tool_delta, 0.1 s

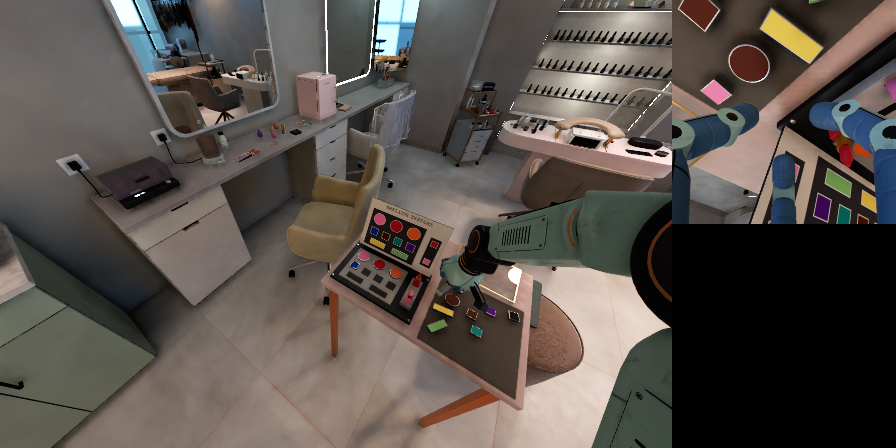R 333 589 361, 5 97 24, -92 -5 39, 42, tips 0 -29 147, 26 15 147, -25 14 146. Base. Camera 689, 0 69 73, 100 0 0

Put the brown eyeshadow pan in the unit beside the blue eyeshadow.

R506453518504514501499t500500500i500500500m500500500
